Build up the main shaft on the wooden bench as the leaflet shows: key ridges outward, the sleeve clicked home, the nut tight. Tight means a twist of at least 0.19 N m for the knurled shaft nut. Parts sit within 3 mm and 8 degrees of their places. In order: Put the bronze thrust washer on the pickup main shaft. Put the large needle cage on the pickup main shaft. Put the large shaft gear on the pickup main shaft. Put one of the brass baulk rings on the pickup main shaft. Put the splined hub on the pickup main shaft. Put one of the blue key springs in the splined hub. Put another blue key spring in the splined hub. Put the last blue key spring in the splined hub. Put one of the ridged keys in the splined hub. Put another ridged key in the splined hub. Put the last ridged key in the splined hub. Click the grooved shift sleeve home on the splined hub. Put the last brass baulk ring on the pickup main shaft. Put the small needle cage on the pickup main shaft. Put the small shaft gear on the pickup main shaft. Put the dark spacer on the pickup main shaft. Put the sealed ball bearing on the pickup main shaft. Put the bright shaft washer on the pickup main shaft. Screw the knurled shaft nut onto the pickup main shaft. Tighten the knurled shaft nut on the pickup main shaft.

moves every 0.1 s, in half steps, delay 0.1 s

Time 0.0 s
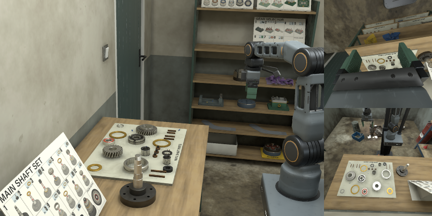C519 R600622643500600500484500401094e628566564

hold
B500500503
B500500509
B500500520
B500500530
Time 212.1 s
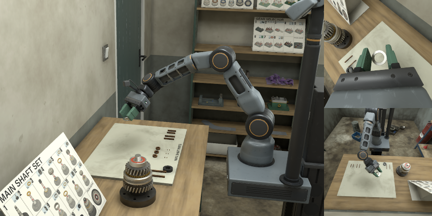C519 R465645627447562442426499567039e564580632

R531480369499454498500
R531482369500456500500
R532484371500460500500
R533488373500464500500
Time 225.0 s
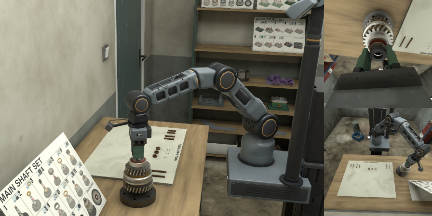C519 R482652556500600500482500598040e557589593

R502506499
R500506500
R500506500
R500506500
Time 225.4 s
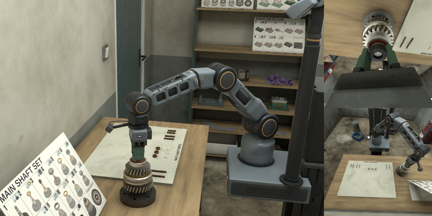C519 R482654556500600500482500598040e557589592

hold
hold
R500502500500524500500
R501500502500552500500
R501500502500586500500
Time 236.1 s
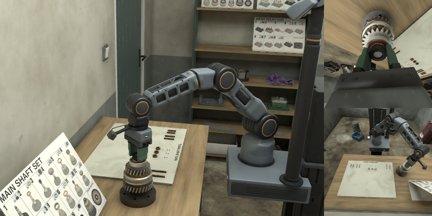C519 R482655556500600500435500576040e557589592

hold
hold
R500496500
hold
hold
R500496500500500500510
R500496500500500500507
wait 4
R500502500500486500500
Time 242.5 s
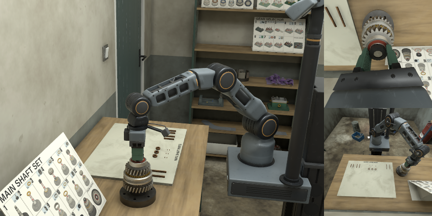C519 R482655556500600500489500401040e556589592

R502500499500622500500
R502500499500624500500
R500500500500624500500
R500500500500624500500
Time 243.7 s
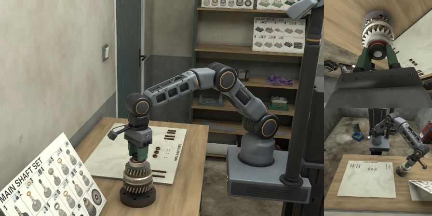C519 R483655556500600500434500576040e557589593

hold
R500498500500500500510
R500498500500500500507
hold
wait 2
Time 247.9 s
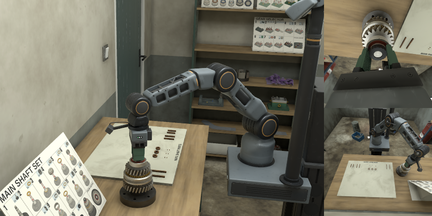C519 R482655556500600500481500598040e557589592

R500500500500526500500
R500500500500552500500
R500500500500584500500
R500500500500608500500
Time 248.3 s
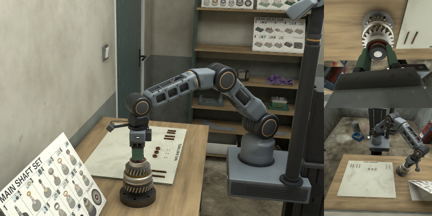C519 R482655556500600500507500600040e556589592

R500500500500620500500
R500500500500622500500
R500500500500624500500
R500500500500624500500
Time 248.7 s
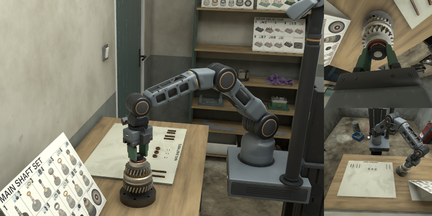C519 R482655556500600500580499561040e556589592

R500500500500624500500
R500500500500624500500
R500500500500624500500
R500500500500624500500
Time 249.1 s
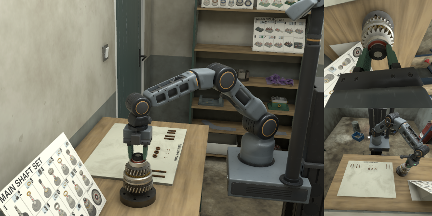C519 R482655556500600500597500476040e556589592

R500500500500622500500
R500500500500622500500
R500500500500624500500
R500500500500624500500
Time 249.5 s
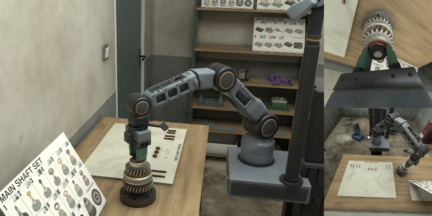C519 R482655556500600500543500410040e557589592

R500500500500624500500
R500500500500624500500
R500500500500624500500
R500500500500622500500
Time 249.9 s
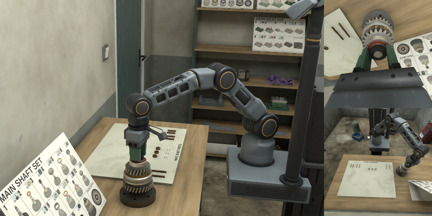C519 R482655556500600500457500410040e557589592

R500500500500622500500
R500500500500624500500
R500500500500624500500
R500500500500624500500
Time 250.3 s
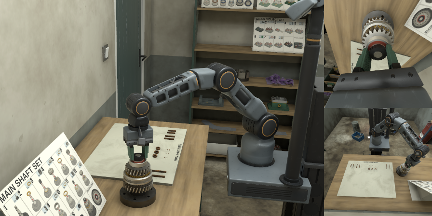C519 R482655556500600500403500476040e557589592

R500500500500624500500
R500500500500620500500
R500500500500598500500
R500500500500572500500
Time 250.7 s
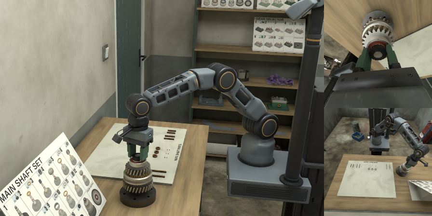C519 R482655556500600500418500558040e557589592

R500500500500540500500
hold
hold
hold
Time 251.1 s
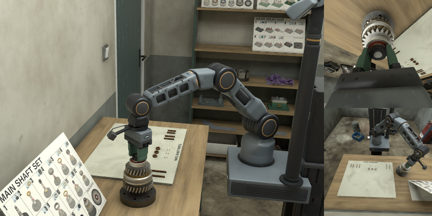C519 R482655556500600500435500576040e556589592

hold
hold
hold
hold
R500502500500500500510
R500502500500500500507
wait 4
R501498502500488500500
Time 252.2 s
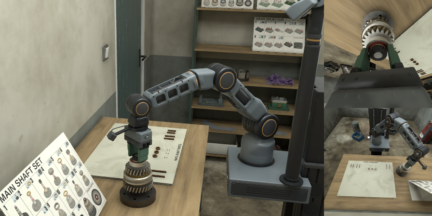C519 R482655556500600500435500576047e556589592

R500498500500464500500
R500500500500434500500
R500500500500404500500
R500500500500386500500
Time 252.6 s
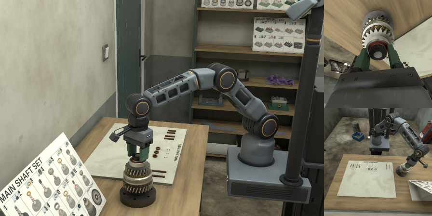C519 R482655556500600500418500557047e556589592

R500500500500380500500
R500500500500378500500
R501500502500378500500
R501500502500378500500
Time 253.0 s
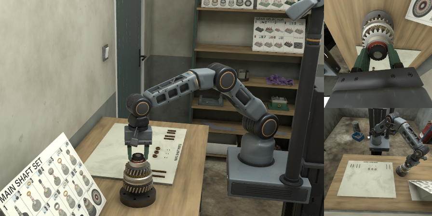C519 R482655556500600500403500477047e557589592

R500500500500378500500
R500500500500378500500
R500500500500380500500
R500500500502392499500
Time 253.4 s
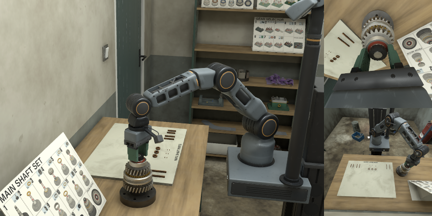C519 R482655556500600500455500411047e557589593

R500500500502414499500
R500500500500446500460
R500498500500476500460
R500498500500494500460
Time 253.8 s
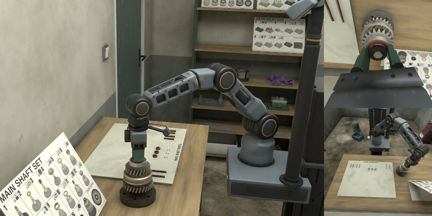C519 R482655556500600500516500401047e557589592

R500500500
R501500502500500500460
R500500500500500500490
R500500500500510500490
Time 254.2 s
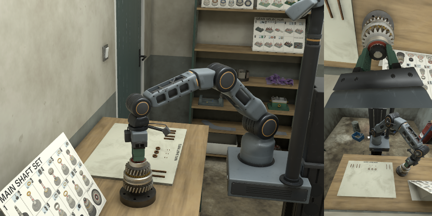C519 R482655556500600500519500402040e557589592

R500500500500528500490
R500500500500552500500
R500500500500574500500
R500500500500586500500
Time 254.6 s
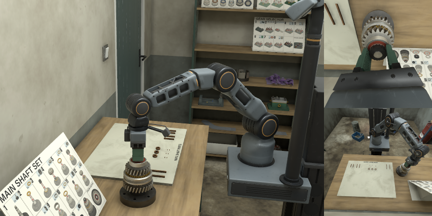C519 R482655556500600500499500400040e557589592

R500500500500590500500
R500500500500592500500
R500500500500592500500
R500500500500592500500
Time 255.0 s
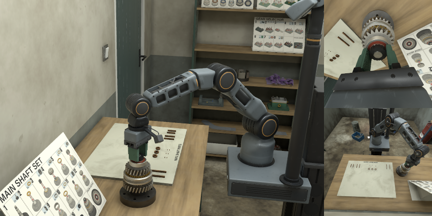C519 R482655556500600500440501420040e556589592

R500500500500592500500
R500500500500592500500
R500500500500592500500
R500500500500584500500
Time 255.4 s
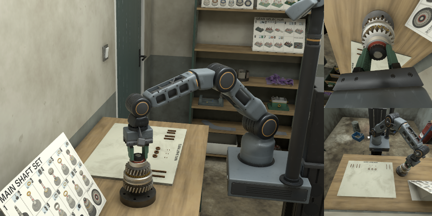C519 R482655556500600500404501474040e556589592

R500500500500570500500
R500500500500556500500
R500500500500546500500
R500500500500538500500
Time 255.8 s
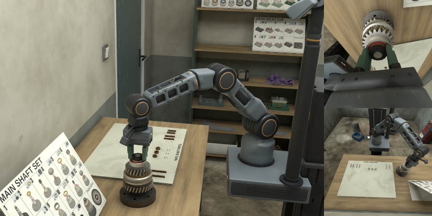C519 R482655556501600500403500524040e556589592

R500500500500530500500
R500500500500524500500
hold
hold
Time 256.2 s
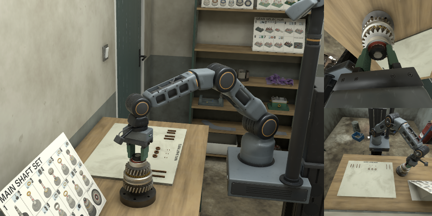C519 R482655556500600500410500544041e556589592

hold
R501500502500504500515
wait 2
R500500500500502500500
hold
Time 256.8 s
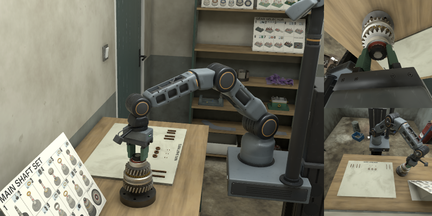C519 R482655556500600500411500545043e556589592

R500500500
hold
hold
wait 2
R500484500
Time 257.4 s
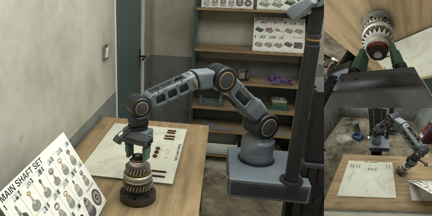C519 R482655556500600500411500546056e556589592

R499462498
R496430491
R493406481500500500538
R485404467
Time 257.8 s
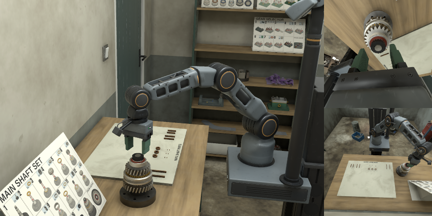C519 R482645555500600500411500546056e557589592

R479418459
R482458466
R490492480
R497506493
